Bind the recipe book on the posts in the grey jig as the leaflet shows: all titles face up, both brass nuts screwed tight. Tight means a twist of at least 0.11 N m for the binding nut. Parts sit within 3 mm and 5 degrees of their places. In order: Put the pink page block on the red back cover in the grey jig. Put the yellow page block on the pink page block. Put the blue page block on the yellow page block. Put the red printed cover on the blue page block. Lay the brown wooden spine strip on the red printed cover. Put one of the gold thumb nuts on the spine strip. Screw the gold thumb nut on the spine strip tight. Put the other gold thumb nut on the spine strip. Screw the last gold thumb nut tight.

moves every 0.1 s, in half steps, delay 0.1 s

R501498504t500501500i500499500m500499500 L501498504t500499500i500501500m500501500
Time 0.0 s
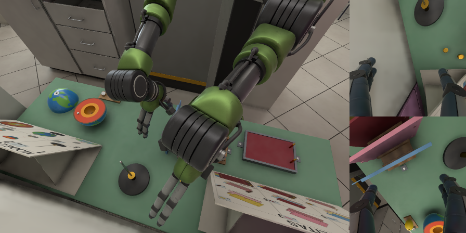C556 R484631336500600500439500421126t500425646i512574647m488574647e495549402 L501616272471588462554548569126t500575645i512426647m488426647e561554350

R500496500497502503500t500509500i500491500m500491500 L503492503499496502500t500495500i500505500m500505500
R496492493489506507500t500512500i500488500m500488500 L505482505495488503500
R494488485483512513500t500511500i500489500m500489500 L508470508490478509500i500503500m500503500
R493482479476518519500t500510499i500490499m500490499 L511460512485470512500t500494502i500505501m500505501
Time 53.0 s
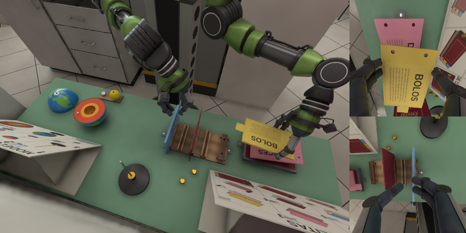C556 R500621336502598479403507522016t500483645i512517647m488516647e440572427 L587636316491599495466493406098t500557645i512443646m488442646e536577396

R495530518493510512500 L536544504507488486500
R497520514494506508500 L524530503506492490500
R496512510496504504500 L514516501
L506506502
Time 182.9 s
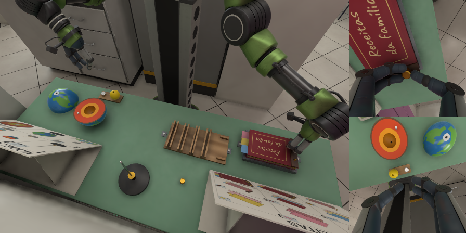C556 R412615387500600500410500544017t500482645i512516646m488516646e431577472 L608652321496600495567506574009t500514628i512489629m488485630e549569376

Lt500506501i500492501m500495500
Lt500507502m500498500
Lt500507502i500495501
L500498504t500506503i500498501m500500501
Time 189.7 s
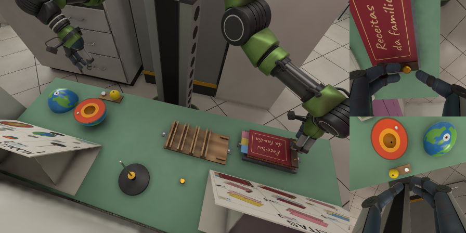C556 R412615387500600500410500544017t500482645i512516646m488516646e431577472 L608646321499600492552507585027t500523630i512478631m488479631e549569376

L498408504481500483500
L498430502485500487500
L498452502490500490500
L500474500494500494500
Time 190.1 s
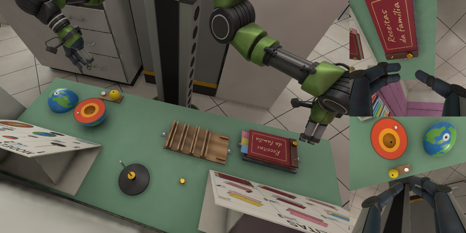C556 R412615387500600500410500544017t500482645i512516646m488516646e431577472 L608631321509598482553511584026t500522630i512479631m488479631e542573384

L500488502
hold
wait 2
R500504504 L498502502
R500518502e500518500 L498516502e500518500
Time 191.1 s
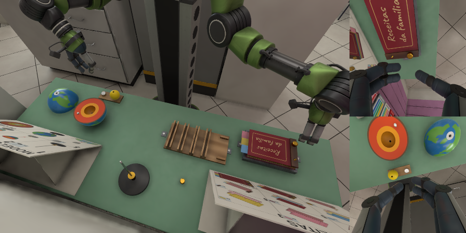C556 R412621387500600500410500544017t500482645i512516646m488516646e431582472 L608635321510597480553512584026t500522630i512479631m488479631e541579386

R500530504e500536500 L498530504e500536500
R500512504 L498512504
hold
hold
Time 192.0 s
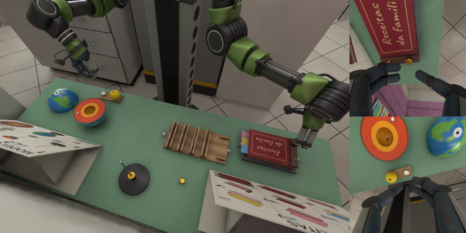C556 R412627387500600500410500544017t500482645i512516646m488516646e431589472 L608641321510597480553512584026t500522630i512479631m488479631e541586386

L489454513488486491500
L477442523481474485500
L464454538477468483500
L450476550473468481500
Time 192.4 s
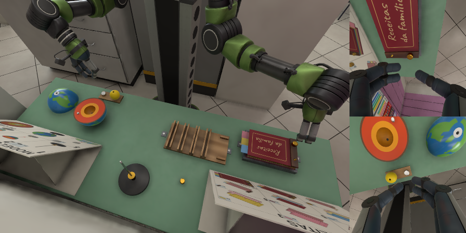C556 R412627387500600500410500544017t500482645i512516646m488516646e431589471 L606633323519595474546515588026t500522630i512479631m488479631e538587390

L441498561473466485500
L435510565475464489500
L429516571478462493500
L425518574478460499500
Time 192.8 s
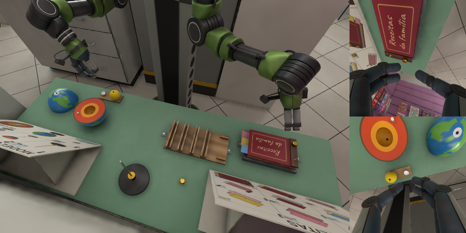C556 R412627387500600500410500544017t500482645i512516646m488516646e431589471 L596632333534587465528526592026t500522630i512479631m488479631e526590405

L419518574480458503500
L417518572480458507500
L413518566481458511500
L409516556481460513500
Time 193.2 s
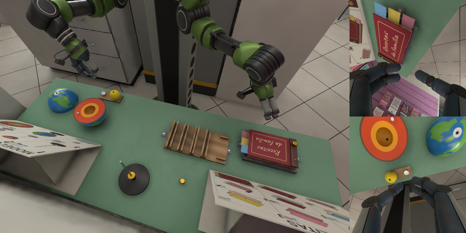C556 R412627387500600500410500544017t500482645i512516646m488516646e431589471 L582635345542583464504538592026t500522630i512479631m488479631e516589421

L418512542485466515500
L447508523
L478504509496492506500
hold
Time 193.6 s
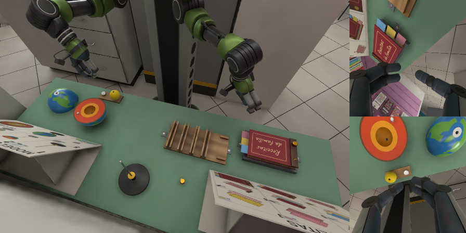C556 R412627387500600500410500544017t500482645i512516646m488516646e431589471 L570637352543583464485545588026t500522630i512479631m488479631e512586433

hold
hold
L500498502
L498498500500498500500
L488500493496494498500
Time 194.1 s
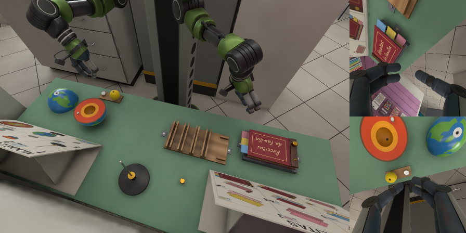C556 R412627387500600500410500544017t500482645i512516646m488516646e431589471 L569637352542583464484546588026t500522630i512479631m488479631e512586434

L475502481492486494500
L460506468484478493500
L450506458478472493500
L442506451478466497500
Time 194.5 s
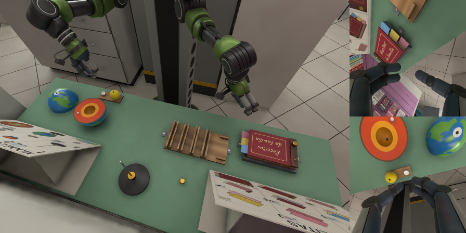C556 R412627387500600500410500544017t500482645i512516646m488516646e431589471 L566638349547580464479550584026t500522630i512479631m488479631e514586435

L433506447480464503500
L429506443484462511500
L427506441487462517500
L427504441491462520500
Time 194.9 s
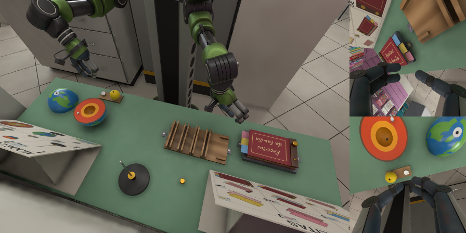C556 R412627387500600500410500544017t500482645i512516646m488516646e431589471 L556639340555576465465559572026t500522630i512479631m488479631e521587431

L425504444495462524500
L425504446497464526500
L427502447497464528500
L427502449497466530500
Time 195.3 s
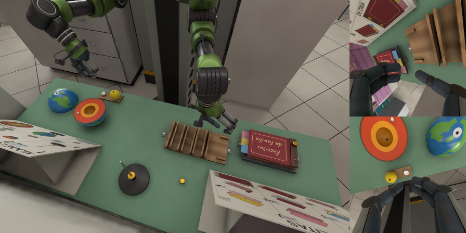C556 R412627387500600500410500544017t500482645i512516646m488516646e431589472 L541640329552582475439556557026t500522630i512479631m488479631e524589419

L427502449500466532500
L428502451502468532500
L430502451504468532500
L432504451506468532500
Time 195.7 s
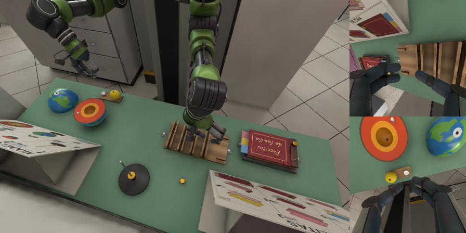C556 R412627387500600500410500544017t500482645i512516646m488516646e431589472 L528641320541590484420543541026t500522630i512479631m488479631e524590407

L433508449507468530500
L439512445509468530500
L443518439511466527500
L451524434509464528500
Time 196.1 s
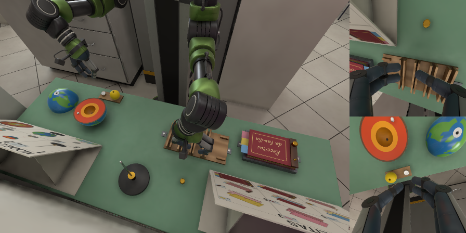C556 R412627387500600500410500544017t500482645i512516646m488516646e431589472 L516643311526596495407526525026t500522630i512479631m488479631e523589395

L457528430507464526500
L467530434501466524500
L475530439495470520500
L484528451493474518500
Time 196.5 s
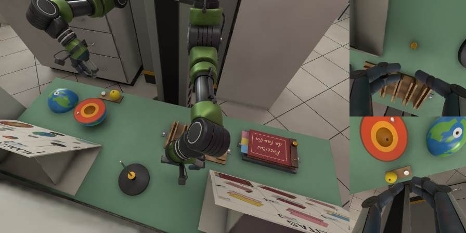C556 R412627387500600500410500544017t500482645i512516646m488516646e431589472 L507648298511599505401510505026t500522630i512479631m488479631e522586381

L490522460491480514500
L495516474490486510500
L497508484492492506500
L498504492
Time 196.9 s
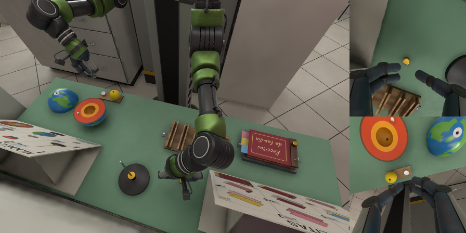C556 R412627387500600500410500544017t500482645i512516646m488516646e431589472 L505653290501600502400501491026t500522630i512479631m488479631e523584376

L500500498498498500500
hold
hold
hold
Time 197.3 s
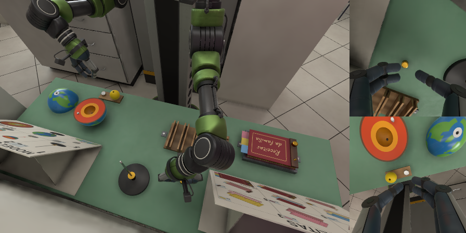C556 R412627387500600500410500544017t500482645i512516646m488516646e431589472 L504653289500600500401500490026t500522630i512479631m488479631e523584376

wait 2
L500508502
L500518504
L502530504
L504536504
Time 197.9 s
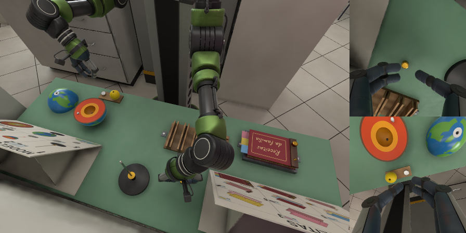C556 R412627387500600500410500544017t500482645i512516646m488516646e431589472 L504655289500600500401500490026t500522630i512479631m488479631e523584376

L506536504
L504532504
L502524504
L502516502
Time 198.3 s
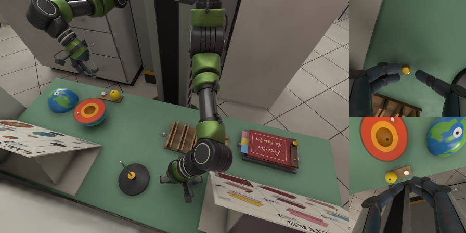C556 R412627387500600500410500544017t500482645i512516646m488516646e431589472 L505661290500600500401500490026t500522630i512479631m488479631e523584375

hold
L500502502
hold
hold
hold
